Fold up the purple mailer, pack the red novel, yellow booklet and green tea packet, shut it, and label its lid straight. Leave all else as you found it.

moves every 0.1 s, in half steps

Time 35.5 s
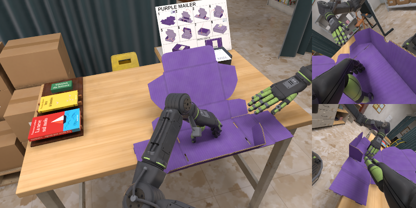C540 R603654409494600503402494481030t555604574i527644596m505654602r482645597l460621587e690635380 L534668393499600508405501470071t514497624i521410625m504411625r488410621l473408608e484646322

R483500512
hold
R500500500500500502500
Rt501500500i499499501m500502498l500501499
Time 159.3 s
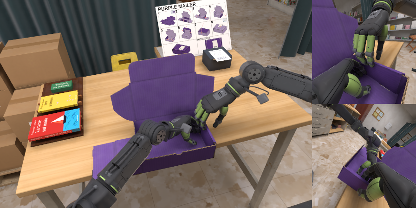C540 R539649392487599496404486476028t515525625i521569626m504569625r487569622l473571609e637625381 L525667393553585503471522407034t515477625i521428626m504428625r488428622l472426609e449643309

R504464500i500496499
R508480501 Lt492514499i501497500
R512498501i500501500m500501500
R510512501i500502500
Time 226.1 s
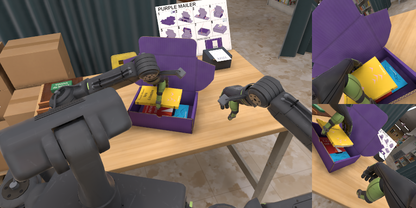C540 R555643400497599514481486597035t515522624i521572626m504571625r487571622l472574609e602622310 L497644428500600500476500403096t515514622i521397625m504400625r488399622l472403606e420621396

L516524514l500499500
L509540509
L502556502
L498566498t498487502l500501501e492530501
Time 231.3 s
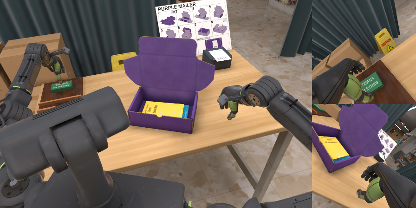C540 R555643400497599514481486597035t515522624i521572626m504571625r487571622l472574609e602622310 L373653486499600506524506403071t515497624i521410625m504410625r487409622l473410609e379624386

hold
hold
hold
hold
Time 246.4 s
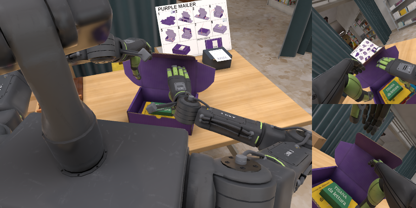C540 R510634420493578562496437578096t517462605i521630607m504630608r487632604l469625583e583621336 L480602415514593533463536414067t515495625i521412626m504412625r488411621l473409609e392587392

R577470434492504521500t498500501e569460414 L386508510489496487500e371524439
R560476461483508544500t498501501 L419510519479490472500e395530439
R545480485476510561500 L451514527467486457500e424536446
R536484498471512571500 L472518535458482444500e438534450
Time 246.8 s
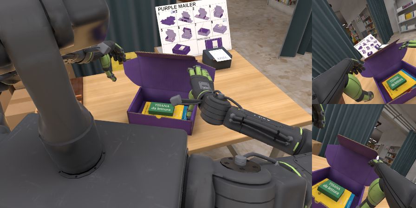C540 R523629410473580554516448584096t515463606i521630607m504630608r488631604l469625583e595613321 L461604418531593521474529408067t515495625i521412626m504412625r488411621l473409609e369593379

R532486501470514574500 L481522534453480439500
R530484499472514573500 L481520532453480439500
R530484497474514573500 L483520528455480438500
R530486497472514573500 L483522528455480438500
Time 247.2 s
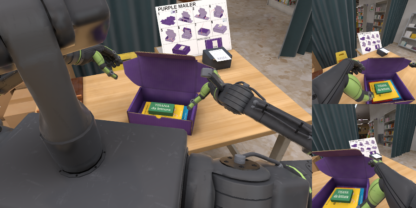C540 R528626410437565543545485588096t515463606i521630607m504630608r488631604l469625583e599609312 L458608424569573500497503400067t515495625i521412626m504412625r488411621l473409609e360600370

R528486497472512573500 L485524530455480438500
R528488501473512571500 L487528532456480440500
R542484520480510556500 L494544539465484451500
R558478538486506538500 L501560546476488466500e508532497
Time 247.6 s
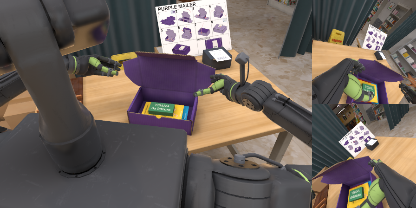C540 R534622412415535540550526583096t515463606i521630607m504630608r488631604l469625583e601607307 L456614431593537495506472404067t515495625i521412626m504412625r488411621l473409609e356607363

R544480532492504519500 L504548534488494483500
R515490510e502488504
hold
hold
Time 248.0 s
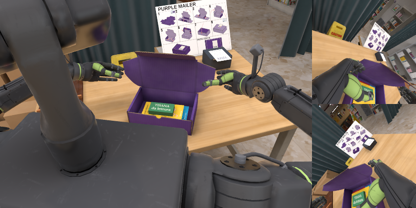C540 R540619416413529540549533581096t515463606i521630607m504630608r488631604l469625583e601604308 L457620436596529496506466406067t515495625i521412626m504412625r488411621l472409609e357610364

R500498496 L500498496
hold
hold
L502498498
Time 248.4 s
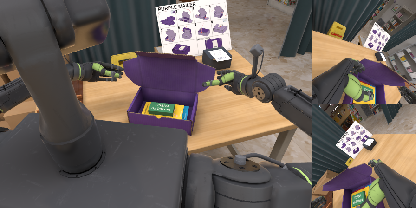C540 R540619416413530540549533581096t515463606i521630607m504630608r488631604l469625583e601604308 L457621436595530496506466406067t515495625i521412626m504412625r488411621l472409609e357610364

L502498498
hold
hold
Li500499500
Lt513493501i501492499m500497501
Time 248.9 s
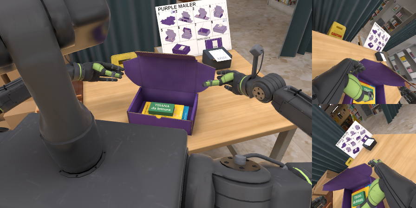C540 R540619416413530540549533581096t515463606i521630607m504630608r488631604l469625583e601604308 L457621436595530496506466406068t515494625i521411626m504412625r488411621l472409609e358610364

Lt542471495i502473493m500486501r499491500l499498499
Lt555446479i504463486m500459494r498480498l496493497
Lt539428461i505458476m501450485r496459487l492481490
Lt498427454i503475483m501458481r496456479l489472480
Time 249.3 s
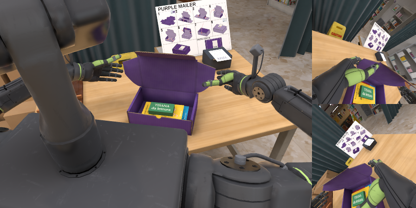C540 R540619416413530540549533581096t515463606i521630607m504630608r488631604l469625583e601604308 L457621436595530496506466406050t576431597i526366607m504365617r485378615l467395602e358610364

Lt483452467i502487489m501478486r497469481l492479483
Lt487480486i501494494m500490491
Lt492495498i501495495m500494493r499495494l499497496
Li500497496l499497496
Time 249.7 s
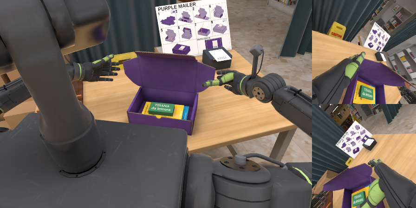C540 R540619416413530540549533581096t515463606i521630607m504630608r488631604l469625583e601604308 L457621436595530496506466406030t558397575i527357598m505348603r483356599l461379588e358610364

Rt513508507i500502498m500502500 Lt496498500
Rt545536511i502506496m500504501r499503500
Rt564570499i504510493m500515499r498506499l497499501 Li500501500
Rt552596476i505511492m500519495r496511495l494499501 Lt501500499i500501500
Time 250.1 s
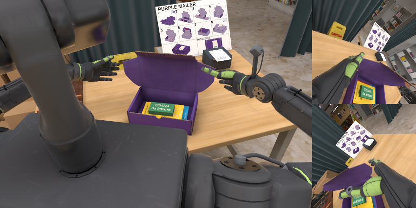C540 R540619416413530540549533581096t572512613i524638602m504642608r486636603l467624584e601604308 L457621436595530496506466406027t555396575i526360602m505347602r482355597l460377585e358610364

Rt508600461m500515494r496510494l492498501 Li500501500
Rt480573467i502503497 Lt500500499i501495494
Rt473538483m500502498 Lt499500500
Rt484513496
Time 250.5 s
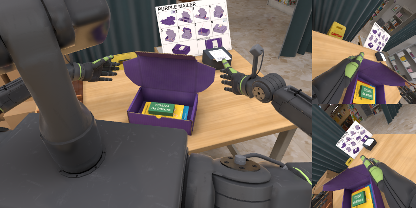C540 R540619416413530540549533581033t564600575i527643597m504653602r483644598l461623585e601604308 L457621436595530496506466406028t555396574i527359600m505347602r482355597l460377585e358610364

R498498502t491505500l499500500 L502498502i500497496
R496498537 L523498530500502500500i500501500
R492500577498502500500t496502500 L547498565498504500500
R489502602496504500500 L561498586496504500500i500497496
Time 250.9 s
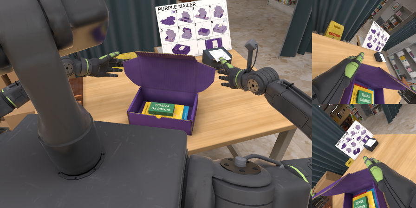C540 R539619427414530540549534580030t557603575i527643597m504653602r483644598l460623585e598607316 L463621445595530494505465406027t555396574i526362603m505347602r482355597l460377585e364613370

R488502600496504500500 L559498582496504500500
R477498565 L551498545
R464496520t501500500 L540496500
R468496483508502497500 L519496470508498499500
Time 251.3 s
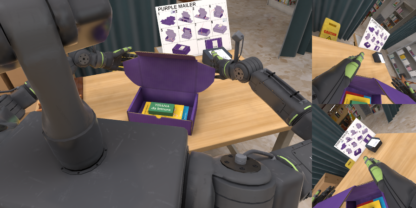C540 R533620439414530541550535579029t557603575i527643597m504653602r483644598l460623585e592611329 L474621453595530492503465407028t555396574i526360601m505347602r482355597l460377585e377614380

R478498464516502496500 L500498460516498496500
R487500457520502496500 L490502461519498494500
R487500457520500496500t498501500 L488502461519498494500e469510471
R486500459518500496500 L492502461517500494500e469508471
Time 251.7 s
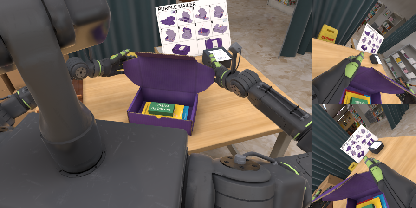C540 R530620430415527546552522583029t556604575i527643597m504653602r483644598l460623585e594614322 L472622445596528497503478403028t555396574i526360601m505347602r482355597l460377585e371617374

R482502462514500497500 L494502458514500495500
R478502462t501500500 L498502458506500495500
R474502463502498502500m500501500 L504502459500500496500l500501501
R468504467501502506500e495518488 L514500462499496494500
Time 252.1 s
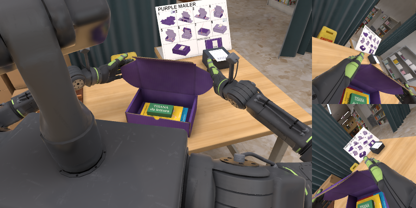C540 R527621422416526548552517583030t557603574i527643597m504654601r483644598l460624584e595618317 L472622437597525499503482402028t555396574i526360601m505347601r482355597l459376583e367619369

R461504476503506508500r500500501l501499502 L524500463501492492500m500501501
R453502489507510507500t499500500m501499502 L533498472501488490500m500501502r500501501l501501502
R454500503509516509500m501499501r499500500l501498502 L537498486501482486500m500500501l501501502
R461496516507522513500m501499501r499501499l500499502 L536496500498476484500m500500501l501502503
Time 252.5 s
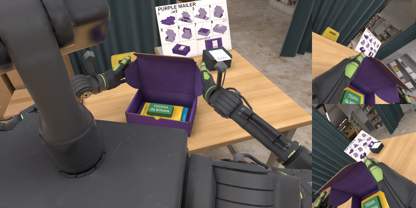C540 R519621421420519557560516578029t556604574i527643597m505653603r482645598l461623585e589628317 L479622432598518510513483402028t555396574i526360601m505347603r482355598l460376584e372630366

R469492527504526520500m500496504r499500499 L533492511494474483500m499500500
R479492534501526526500m500499500l500499501 L530490519488474477500m500500499
R488494535499526528500m499500499r500499500l500500501e433550533 L527492525485474475500
R486496536499524524500m499505494e435542535 L529496523486476479500
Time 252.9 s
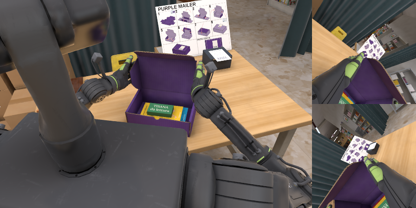C540 R516619429431506572570527566027t556604574i527643597m504647609r482644597l460623585e575641324 L485620437596506527528473408028t555396574i526360601m504347602r482356598l461378586e388644364

R481498532500520518500l500499501e435536535 L532498517490480485500
R482500520501512512500e454524523 L525500509495488490500l499500500
Rm500504494
R488502503m500504495l498496505 L506502499498500496500l497502502
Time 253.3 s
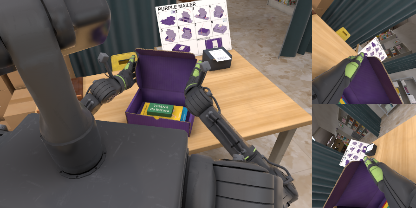C540 R515618432437502578574530560028t556604574i527643597m505651606r482644597l462626581e567646328 L488620439594503535534470411028t555396574i526360601m504347602r482356598l462374582e398649364

R488502503498498504500m500504494l497495506
Rm499504494 Ll497503503
Rm500501499l497493507 Ll497504504
Rm500500499l497493507 Ll496505505
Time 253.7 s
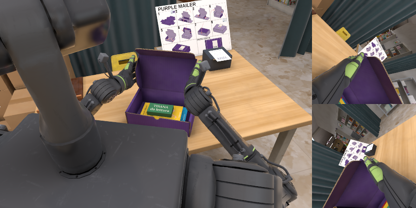C540 R515619433437503578575530559029t556604574i527643597m504652604r482644597l462625582e566645328 L488620439594502535534470411028t555396574i526359601m504347602r482356598l462375582e398649364

R486500501500498504500l496493507 L506500499496504498500l496506506
R482496500498500504500 L506498499496508498500
R475502491501500506500l496493507 L501504490500508496500
R473512473508498503500m500503496l496493507 L495514470505504493500i500501500l497505505
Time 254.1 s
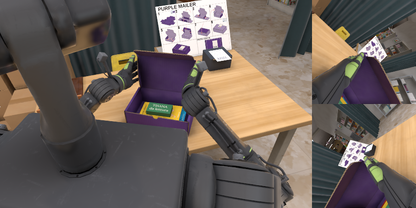C540 R513619431439503579576530558028t556604574i527643597m505650607r482644597l460625583e565646329 L487620439594502533532470410028t555396574i526359600m504347602r483355597l460376584e396648364

R473524457516498500500 L491524455511502491500i501497496l498505506
R473530451520496502500m499504495 L491528451517502488500i501496494l498505506
R477532454518490496500m499504494l497493507e483536429 L491530455519508494500i500495493l498505505e470522443
R483530457513480487500m499504494l498493507e514510438 L490530459521520504500i500497495
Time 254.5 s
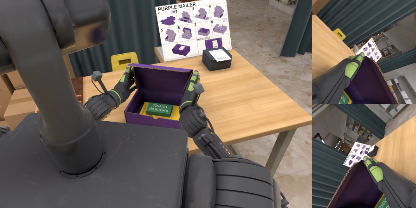C540 R510624421436497577575517564029t556604574i527643597m505652604r482645597l458621587e562654316 L484625429596496529528483406028t555396574i527358599m504347602r483354596l459379587e392654352

R488532461508470477500m499504494r500501500l499494506 L488530463520530516500i500501500l499504503
R492532463501466470500m499504494 L486532465519534526500i500498497
R494534462496464464500t499501500m499503494r500499502 L488534465517534532500r498502502l500502502
R494534462492464463500t499500501m499503494r500499501 L490536465516534537500t499500501i499498497r498502502l501500501
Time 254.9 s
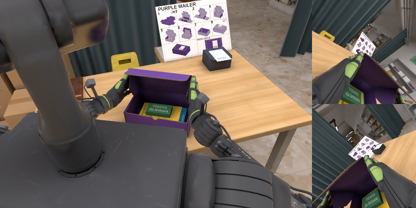C540 R509631413422514561561500579028t556606571i527643597m505654601r483646596l457617590e577645309 L479632422599514508508500400028t555394571i528356597m504347602r483355596l458381589e374642354

R494536464488468459500m499503494r500498502 L492538465512534541500i498499498r498502503l501499499
R492540467485472455500t499498504m499504492l500502498 L494542464511530545500i498500499r499502503l502497497
R491546471483478454500t499497507m499504492l503505496e547426527 L499548468511522549500t499503507i497503502r500500501l501497497
R486552479483486454500i499500500m500503495l503506495 L507554469511514549500t500504509i497503502r501499499l501497497e492446535
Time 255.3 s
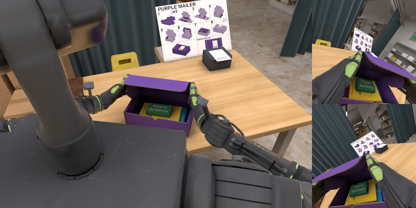C540 R511639406423541550550489586026t554609564i527644596m504657598r483644598l459620588e590630308 L473640417591542500495511401026t554392566i527355595m504347602r481356598l460378586e362624360

R481546488484490459500t500495512m500500499r500500499l502504496 L517548474508510541500t500506511i497503502e505468532
R477532496t502493513m501499501 L524532481t502508513i499503501
R476516503t505492514i500498503 Lt506510514i501503501r501500500
R474510503493488493500t506491514i500497503r500501500l500499501 Lt509510513i502501498r501500500
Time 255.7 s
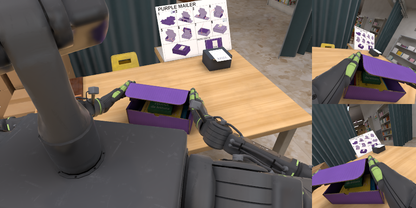C540 R512644404429551549550487586023t544611567i526645595m504653602r483644597l460621588e591628310 L472645416586551502495512401023t545390569i525357595m504347602r483357601l460377585e361622361

R474508501t510489514i500497504m500502497l500502497 Lt510510512i502500497
Rt513488513m500496504 Lt512511512r500500499
Rt514489511i501500500m501500499 Lt514512512i501500501r499500500
R480504498t518488510i501501499 L521504486t516512512i500500503r500501500
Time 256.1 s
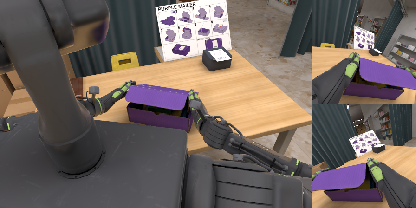C540 R512644404429552548550488586024t540608575i526643598m503652605r482645597l461620588e591627310 L472645416586552502495512401024t537391572i527356594m504347602r483359603l460377585e361621361

R495502492t521487509i501501499m502502496 L503504492t517511511i500500503r499496495
R514500484t523487507m502502496 L484502498t524513510
R532498481t524488504m501502495 L468498503t525513507
R536496480t516492500m500500499 L462496504t522513505
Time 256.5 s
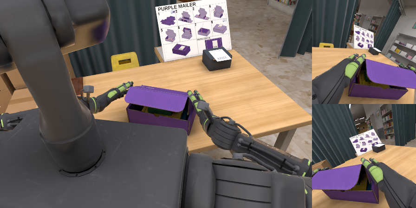C540 R517644401428553545546488588038t564595582i527644597m505653603r482645597l461621588e595623306 L467645417585553498490512401036t559403582i526356596m504347602r482358602l460377585e358617360

R527496485t505500497m499501498 L472496505t515509501i500500501
Rt492508494 Lt511506499
Rt491508496 Lt495493495
Rt491506496 Lt488489494i500500499
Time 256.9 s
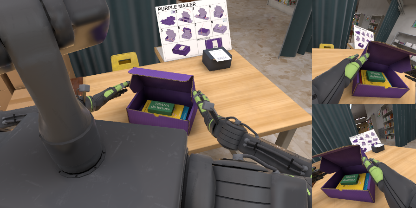C540 R520644400428554544545488589032t559601577i527644597m504654602r482645597l461621588e597620303 L464645417584554497489512401038t567405580i526356597m504347602r482358602l460377585e356613360

Lt488489494i500499498r500497496
Rt498502498 Lt492494496
R502500498t500501499 Li500499498
R504500500 L498500498
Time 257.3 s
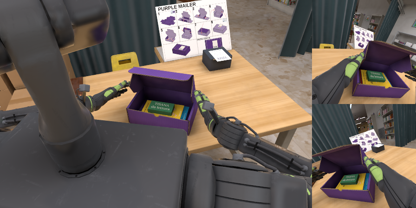C540 R520644400428554544545488589030t556604574i527643597m504654602r482645597l461621588e597619303 L464645417584554497489512401029t556396575i526358599m504347602r483358602l460377585e356613360

hold
hold
R504498496 L496490496
R523498490 L477452496502502504500
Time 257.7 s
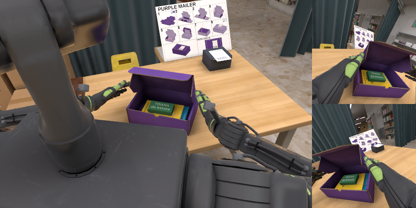C540 R521644400428554544545488589029t556604574i527643597m504654602r482645597l461621588e597619303 L463644417584554497489512401028t555396574i526359600m504347602r483358602l460377585e355613359

R543498483 L466412498505502508500
R548498497494496503500 L492388501510502519500
R542498518488492505500 L533382505517504530500e521438550
R538498538485490508500 L555382508520506536500
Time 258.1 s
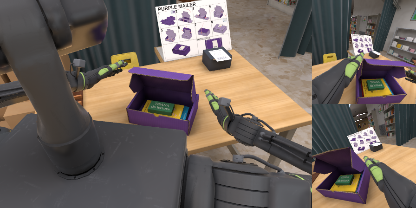C540 R530644401425555538542494591029t556604574i527643597m504654602r482645598l461621588e600611300 L464621419574567502485519403028t555396574i526359600m504347602r483358602l460377585e354598363

R533498547483488510500 L555388510520506536500
R525494544485490508500 L545402507517506530500
R518494534486492505500 L535422504515504525500
R515494527488492505500e500450542 L528432503512502521500
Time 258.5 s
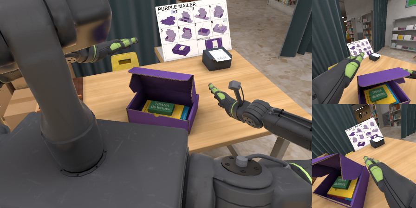C540 R535644410420554526535507594029t556604574i527643597m504654602r482645598l461621588e601602309 L473602422559581507477525406028t556396574i526359600m504347602r483358602l460377585e365588377

R515494527488492505500e498454540 L530436503512502519500
R517494528488494505500 L536448502512502519500
R517496528488494505500 L542458502512502519500
R517496528490492505500 L544462501512502521500
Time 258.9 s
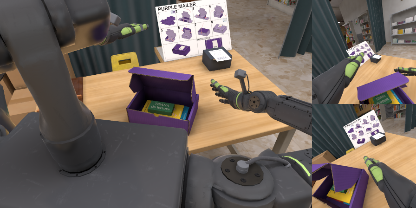C540 R539643416417552518530516594029t556604574i527643597m504654602r482645598l461621588e600596316 L481592423546588513471529409028t556396574i526359600m505347602r483358602l460377585e377579385

R508502533489490507500 L562476499517504524500
R497512545487490507500 L596502494519504530500e615454538
R489520551485490508500 L622522491522504536500
R490522555485490508500 L630528490524504538500
